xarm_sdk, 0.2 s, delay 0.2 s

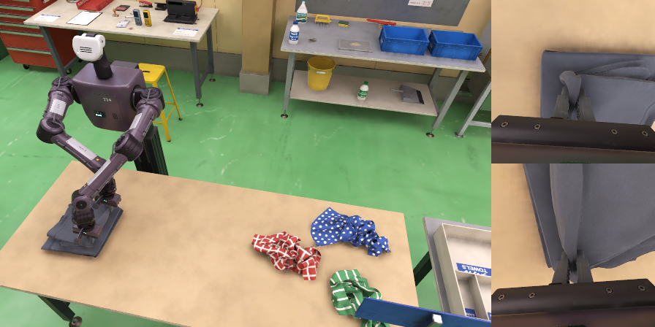R 427 50 861, 0 -22 -98, -2 -98 22, 9. L 607 46 860, 0 -21 -98, 3 -98 21, 11. Base. Camera 1273 893 2217, -68 -12 -72, -19 98 1
right.set_servo_cartesian([427.1, 49.9, 860.7, 167.4, -0.2, -1.0])
right.set_gripper_position(73)
left.set_servo_cartesian([607.1, 45.5, 859.8, 167.7, 0.2, 1.6])
left.set_gripper_position(83)
base.move(0.0, 0.0, 0.0)

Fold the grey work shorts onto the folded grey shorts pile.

right.set_servo_cartesian([428.1, 52.9, 859.5, 168.5, -0.2, -1.0])
right.set_gripper_position(39)
left.set_servo_cartesian([608.5, 47.9, 858.8, 168.8, 0.4, 2.1])
left.set_gripper_position(45)
base.move(0.0, 0.2, 0.0)
